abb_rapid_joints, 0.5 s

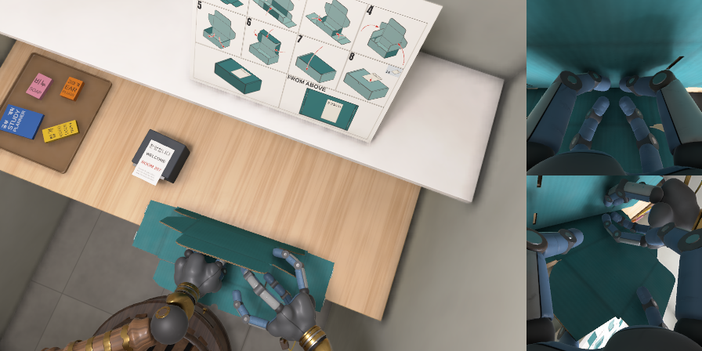R joints 80 -6 -40 99 66 -104 -100, 542 -257 144, 44 83 -34, 0 38 92, 124, tips 0 -72 179, 72 0 179, 0 72 179, -70 2 179. L joints -55 0 5 93 -37 -64 12, 577 -113 30, 71 -1 -70, -49 71 -51, 30, tips 0 24 178, 23 2 177, 0 -26 179, -25 0 179. Torso joints 519. Base. Camera 573 -262 1134, 21 8 -97, 35 -94 0
T_ROB_R: MoveAbsJ [80.2,-6.1,-39.8,99.5,66.4,-104.0,-100.2], vmax, fine, tool0;
T_ROB_R: g_MoveTo 124.4;
T_ROB_R: Set_thumb [0.0,-71.9,178.8];
T_ROB_R: Set_index [72.1,0.0,179.2];
T_ROB_R: Set_middle [0.0,72.1,179.2];
T_ROB_R: Set_ring [-70.3,1.7,179.1];
T_ROB_L: MoveAbsJ [-55.0,0.3,5.2,92.5,-36.6,-64.3,12.1], vmax, fine, tool0;
T_ROB_L: g_MoveTo 30.1;
T_ROB_L: Set_thumb [0.0,24.2,177.6];
T_ROB_L: Set_index [23.2,2.1,177.3];
T_ROB_L: Set_middle [0.0,-25.5,178.8];
T_ROB_L: Set_ring [-25.1,0.1,178.9];
Set_torso [519.3];
Set_base [0.0,0.0,0.0];

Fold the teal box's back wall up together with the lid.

T_ROB_R: MoveAbsJ [75.1,8.0,-50.8,96.6,68.1,-98.0,-73.3], vmax, fine, tool0;
T_ROB_R: g_MoveTo 125.3;
T_ROB_R: Set_index [72.4,0.0,179.2];
T_ROB_R: Set_middle [0.0,72.4,179.2];
T_ROB_R: Set_ring [-67.9,0.4,178.8];
T_ROB_L: MoveAbsJ [-54.8,0.2,5.4,91.2,-36.2,-63.5,12.1], vmax, fine, tool0;
T_ROB_L: g_MoveTo 52.5;
T_ROB_L: Set_thumb [0.0,46.5,184.9];
T_ROB_L: Set_index [47.2,2.3,185.3];
T_ROB_L: Set_middle [0.0,-25.7,179.2];
T_ROB_L: Set_ring [-25.3,0.1,178.8];
Set_base [0.1,0.1,0.0];
